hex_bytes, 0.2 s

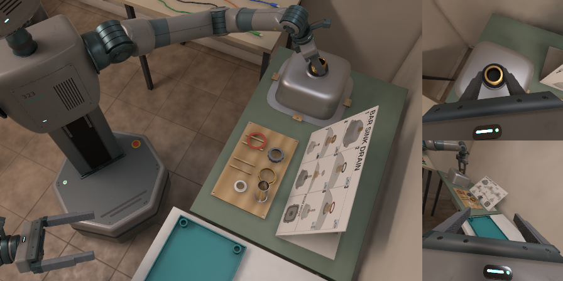R -338 949 266, 97 13 22, 26 -41 -87, 128. L 371 1053 917, 50 87 3, 10 -2 -100, 58. Base. Camera 1194, -2 87 50, 100 2 0

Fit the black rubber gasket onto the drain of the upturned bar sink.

80080080080080080000082B8027AD8008008008B3800800800
